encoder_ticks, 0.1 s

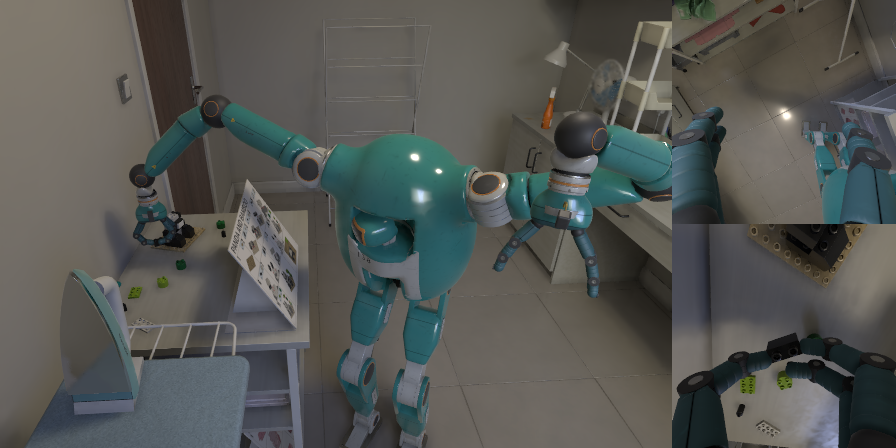R joints 37 119 -78 78 -34 49 -5, 229 -726 837, 1 2 -100, -72 69 1, 19, tips 0 -20 130, 12 22 132, -12 9 127. L joints 85 114 -28 117 -62 102 -52, 359 379 1152, 22 0 -98, 0 -100 0, 126, tips 0 75 145, 12 -74 147, -12 -74 147. Torso joints 430. Base. Camera 1090 358 1618, -77 -40 -49, -45 89 -1
2470,3405,1157,2934,1660,2609,1989,19,0,-20,130,12,22,132,-12,9,127,3018,3349,1726,3383,1348,3204,1458,126,0,75,145,12,-74,147,-12,-74,147,430,0,0,2048

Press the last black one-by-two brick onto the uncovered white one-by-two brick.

2498,3414,1080,2889,1720,2634,2107,4,0,-11,125,12,7,126,-12,9,127,3017,3349,1725,3384,1347,3204,1458,126,0,75,145,12,-74,147,-12,-74,147,431,0,0,2048
